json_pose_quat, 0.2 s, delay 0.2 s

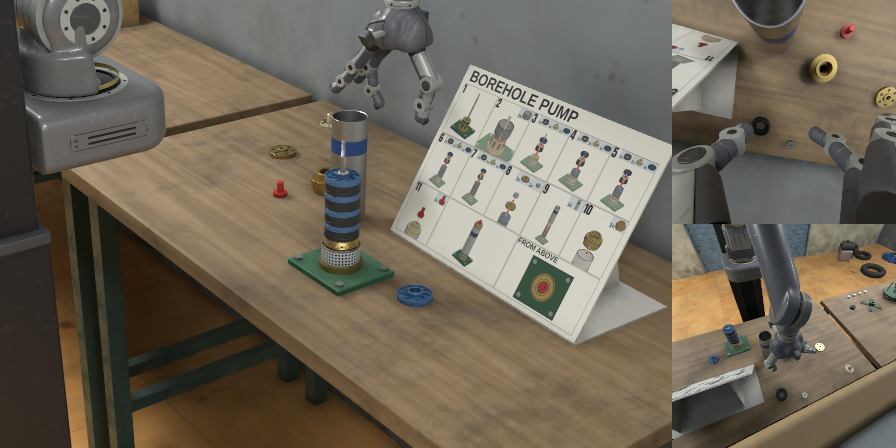R 653 3 167, 1 0 -100, -15 99 0, 75, tips 0 -54 176, 30 120 161, 0 44 178, -30 122 159. Base. Camera -523 -1358 806, 55 71 -44, 80 -60 2
{"arm": {"position": [0.653, 0.003, 0.167], "rotation": [0.008, -0.077, 0.997, 0.002], "gripper": 0.075, "thumb": [0.000, -0.054, 0.176], "index": [0.030, 0.120, 0.161], "middle": [0.000, 0.044, 0.178], "ring": [-0.030, 0.122, 0.159]}, "base": [0.000, 0.000, 0.000]}

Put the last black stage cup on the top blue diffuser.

{"arm": {"position": [0.716, -0.029, 0.099], "rotation": [0.003, -0.095, 0.996, 0.002], "gripper": 0.076, "thumb": [0.000, -0.050, 0.176], "index": [0.030, 0.125, 0.157], "middle": [0.000, 0.049, 0.179], "ring": [-0.030, 0.125, 0.157]}}
